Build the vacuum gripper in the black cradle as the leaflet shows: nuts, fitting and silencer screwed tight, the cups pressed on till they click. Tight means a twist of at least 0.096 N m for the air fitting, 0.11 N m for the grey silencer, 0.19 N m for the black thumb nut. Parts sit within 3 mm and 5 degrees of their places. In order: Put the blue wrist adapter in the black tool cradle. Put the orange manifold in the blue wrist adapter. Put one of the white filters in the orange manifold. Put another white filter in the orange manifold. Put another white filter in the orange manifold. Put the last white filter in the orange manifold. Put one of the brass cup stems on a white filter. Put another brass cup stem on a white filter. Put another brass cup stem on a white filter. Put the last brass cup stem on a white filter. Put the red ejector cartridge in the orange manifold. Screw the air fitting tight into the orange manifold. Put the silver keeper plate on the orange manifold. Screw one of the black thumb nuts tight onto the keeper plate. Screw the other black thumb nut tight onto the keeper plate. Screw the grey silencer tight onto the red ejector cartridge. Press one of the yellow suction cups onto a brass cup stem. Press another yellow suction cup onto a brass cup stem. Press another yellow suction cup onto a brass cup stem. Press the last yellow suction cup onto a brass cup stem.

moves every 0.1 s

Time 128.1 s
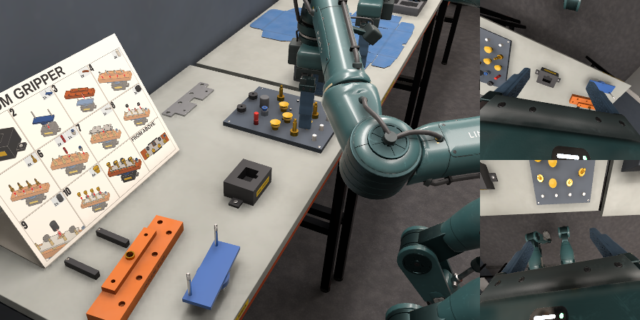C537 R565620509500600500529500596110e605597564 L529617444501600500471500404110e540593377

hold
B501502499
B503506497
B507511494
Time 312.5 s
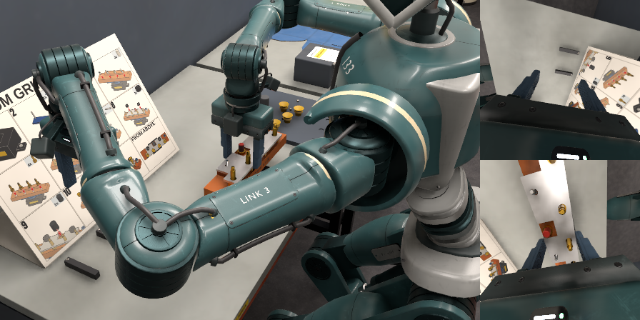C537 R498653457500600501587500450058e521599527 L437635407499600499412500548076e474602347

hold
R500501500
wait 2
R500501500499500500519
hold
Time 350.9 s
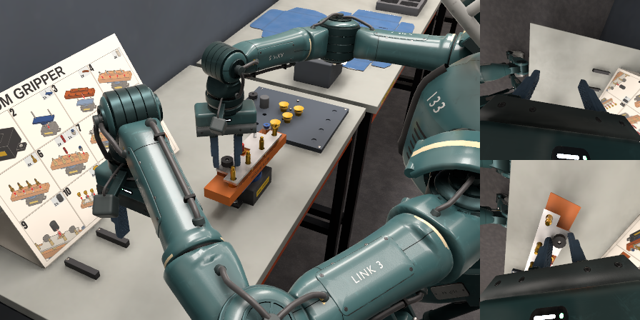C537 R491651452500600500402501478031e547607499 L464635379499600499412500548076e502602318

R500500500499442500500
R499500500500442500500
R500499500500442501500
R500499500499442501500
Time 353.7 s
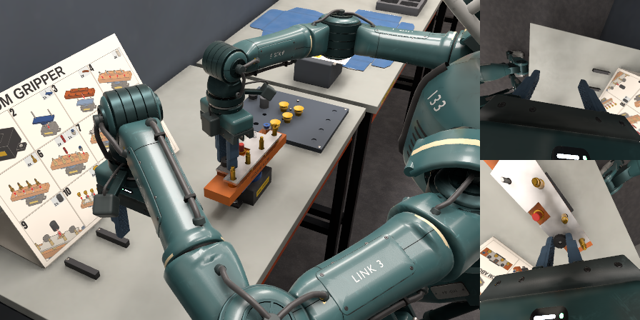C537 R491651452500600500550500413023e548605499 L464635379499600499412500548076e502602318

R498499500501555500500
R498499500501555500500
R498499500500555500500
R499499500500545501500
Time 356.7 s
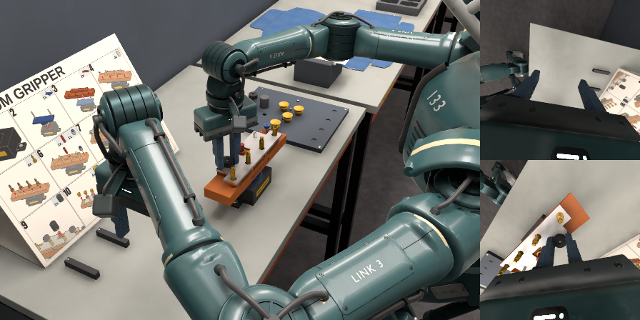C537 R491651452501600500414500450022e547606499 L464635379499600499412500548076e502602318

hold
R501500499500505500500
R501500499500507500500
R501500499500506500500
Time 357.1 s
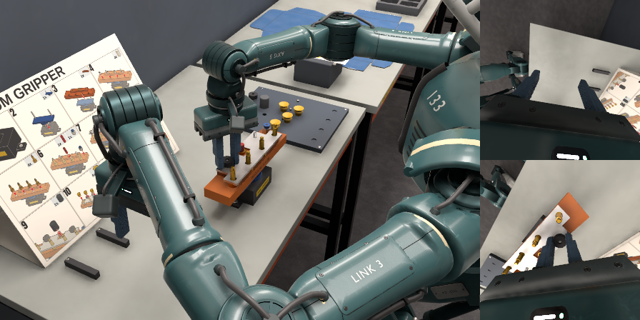C537 R491651452500600500411500454022e548606499 L464635379499600499412500548076e502602318

hold
hold
R501500499500501500514
R501500499500501500507
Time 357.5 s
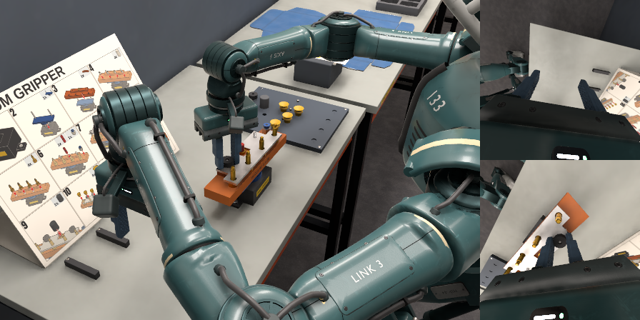C537 R491651452500600499410500455029e548606499 L464635379499600499412500548076e502602318

hold
hold
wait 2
R499492500
R499484501
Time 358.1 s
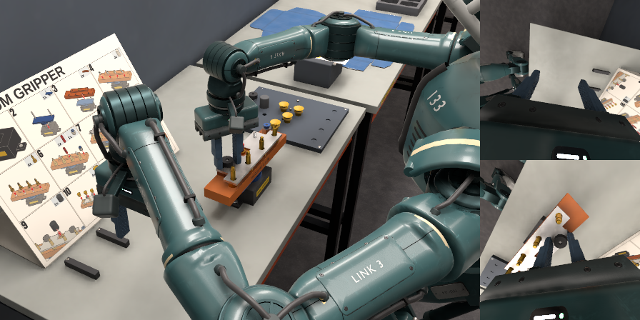C537 R491650452500600500410500456029e547605499 L464635379499600499412500548076e502602318

R500479503500499500500
R502482507500496499509
R502489515500486500500
R503498523500474500500
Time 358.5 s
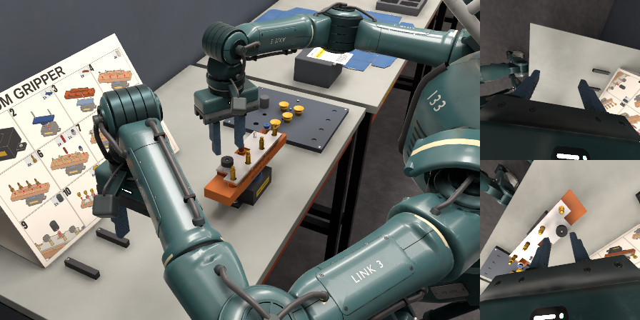C537 R491643455501600500414500448038e548602501 L464635379499600499412500548076e502602318

R505503536500461500500
R506506544500453500500
R506506540500456500500
R505505532500463500500
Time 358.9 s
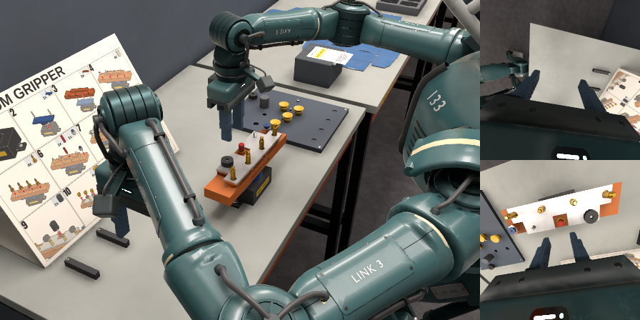C537 R494645470500600500458500409038e555603511 L464635379499600499412500548076e502602318

R505506534500463500500
R506508543500459500500
R507510550500452500500
R507511553500446500500
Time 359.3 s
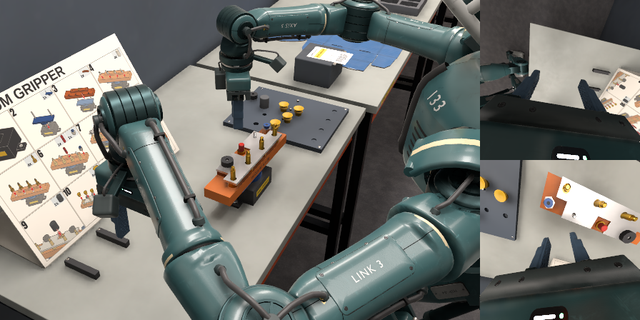C537 R496648487500600500516500401038e562604520 L464635379499600499412500548076e502602318

R508511555500443499500
R508511555500443499500
R508511553500444500500
R507511552499445500500
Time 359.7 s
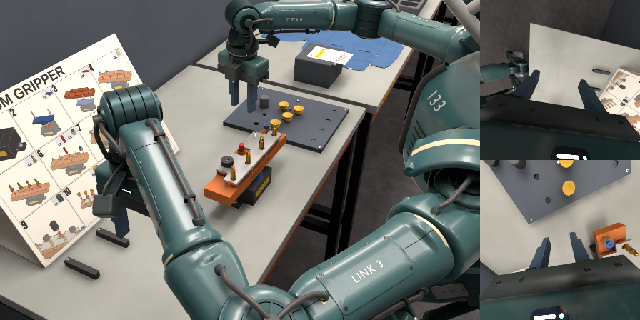C537 R500653510501600501583500444038e571606528 L464635379499600499412500548076e502602318

R507510552499446500500
R507510552500446500500
R508510551500446500500
R508511550500447500500
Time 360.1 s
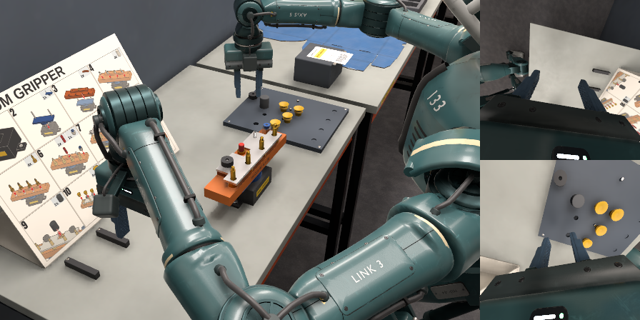C537 R503657532501600500598499518038e577607532 L464635379499600499412500548076e502602318

R507510547500450500500
R506509544500454500500
R504507534500461500500
R503505523500470500500
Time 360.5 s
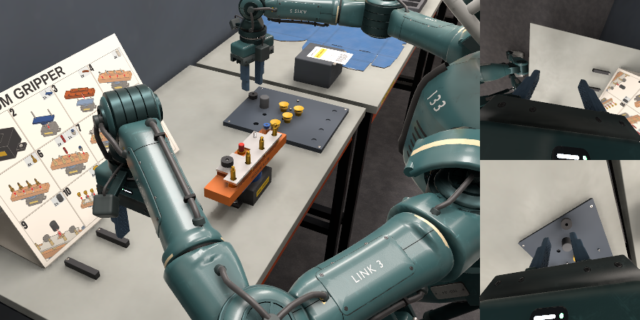C537 R506661550500600500567500574038e578607532 L464635379499600499412500548076e502602318

R502504513500482500500
R501506509
R501506505501498500500
hold
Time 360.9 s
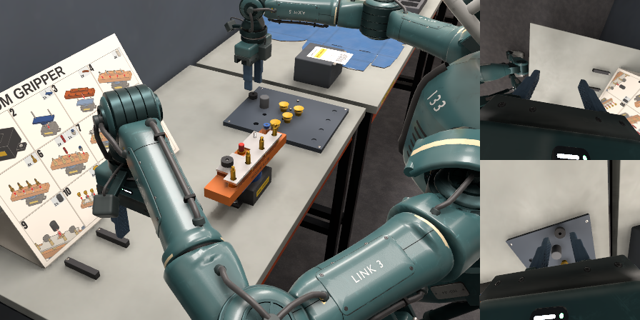C537 R506663554501600500554500584038e577608532 L464635379499600499412500548076e502602318

R500500501
hold
hold
hold
R500505500
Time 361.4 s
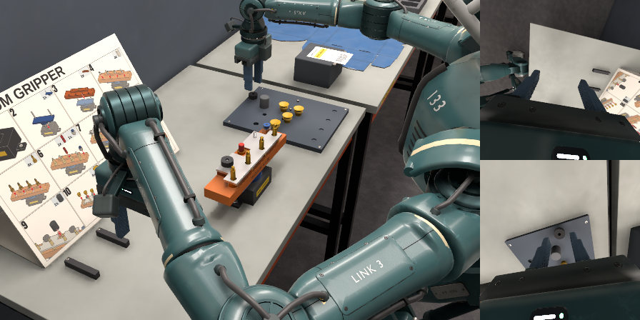C537 R506663554500600501554499584038e578608532 L464635379499600499412500548076e502602318

R500510500
R500517500
R500521500
R500518500
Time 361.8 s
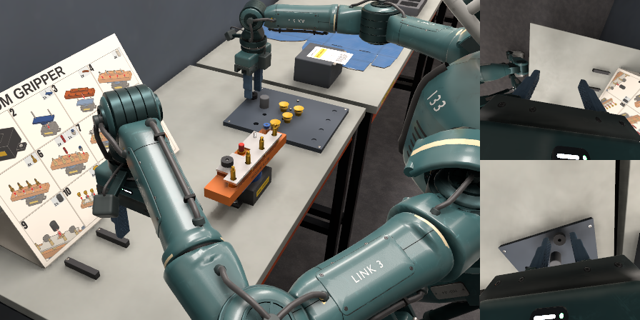C537 R506670554501600500554499584038e577611531 L464635379499600499412500548076e502602318

R500511500
R500505500
hold
hold
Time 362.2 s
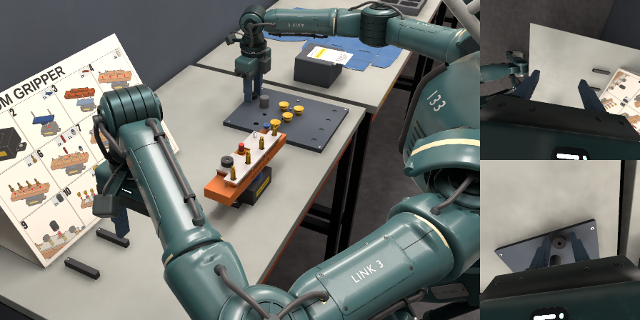C537 R506672555501600501554499584038e577612531 L464635379499600499412500548076e502602318

R500500500500500500462
hold
hold
hold
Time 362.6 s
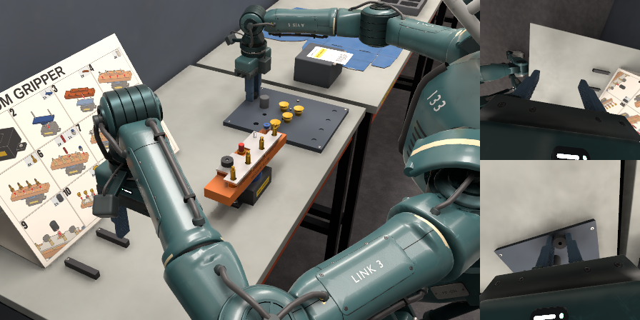C537 R506672555501600501554499584023e577612531 L464635379499600499412500548076e502602318

hold
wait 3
R500492499
R499484498
R499478491500498500500
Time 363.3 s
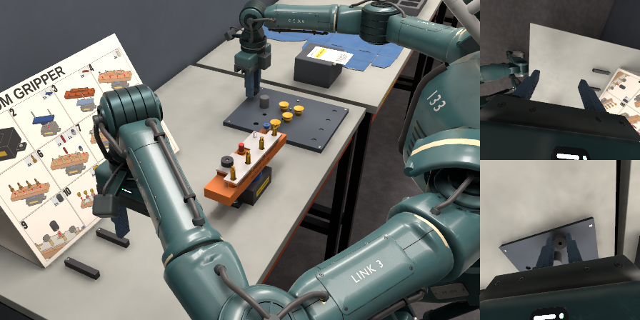C537 R506668554500600501554499584023e577611531 L464635379499600499412500548076e502602318

R500477480499494500500
R500478466499487500500
R500481454500482500500
R499485448500480500500
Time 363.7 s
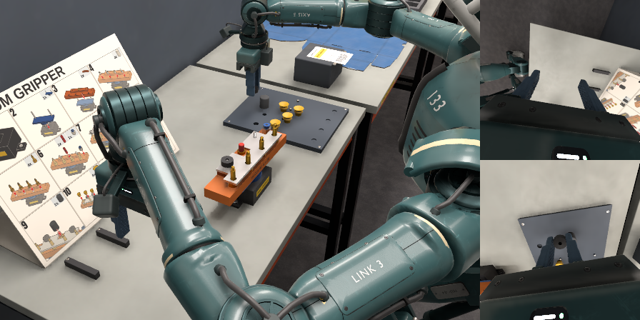C537 R506660538500600501536499593023e580608533 L464635379499600499412500548076e502602318

R499486447499480500500
R499486446499480500500
R500486446500480499500
R500486446500481499500
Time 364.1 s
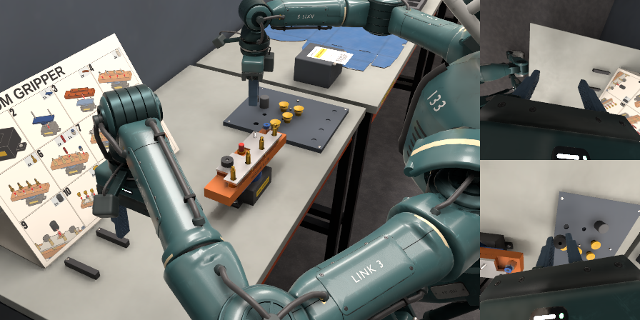C537 R506654516500600501507499600023e579606533 L464635379499600499412500548076e501602318

R499486446499481500500
R499486446499480500500
R499487446499479500500
R499487448499480500500
